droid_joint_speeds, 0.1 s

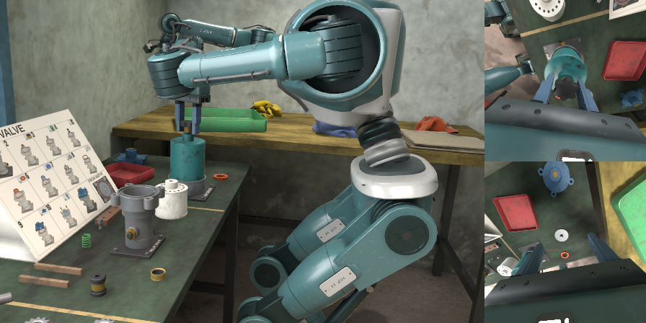R joints 89 50 -80 81 -92 99 -142, 530 -324 875, 0 0 -100, -14 -99 0, 85. L joints 78 -2 -80 84 77 -99 148, 404 -95 815, 0 0 -100, 90 -44 0, 43. Torso joints 266. Base. Camera 77 1071 1057, 14 -95 -26, -99 -16 5

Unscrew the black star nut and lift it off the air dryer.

[0.00, 0.00, 0.00, 0.00, 0.00, 0.00, 0.00, 0.23, 0.01, -0.01, -0.01, -0.03, 0.03, -0.01, -0.26, 0.54, 0.000, 0.000, 0.000, 0.00]
